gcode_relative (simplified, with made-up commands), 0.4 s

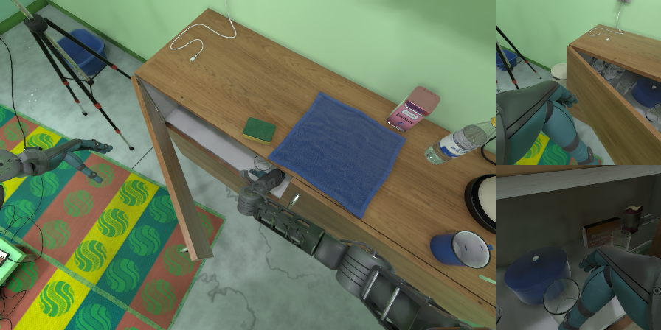R 521 -101 123, 65 11 -75, 16 -99 0, 96, tips 15 -12 123, 21 106 124, 4 107 125, -13 107 121. L 497 408 338, -17 -58 -79, -97 -6 25, 96, tips 15 12 123, 21 -106 124, 4 -106 125, -13 -107 122. Base. Camera 216 -4 962, 36 -3 -93, -7 -100 0

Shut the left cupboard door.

T1 G91 G1 X-35.5 Y44.8 Z27.7 A0.0 B-0.2 C9.5 S96.0
T2 G91 G1 X-1.1 Y0.1 Z-1.2
